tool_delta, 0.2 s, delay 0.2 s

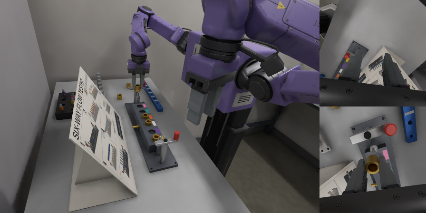R -69 383 791, -1 100 2, 98 0 22, 27. L 109 204 317, 0 100 0, -73 0 -68, 41. Base. Camera 534, 5 53 85, 100 -10 0

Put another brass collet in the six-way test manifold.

R422515560500498486474 L500500500500500500500 B500500500
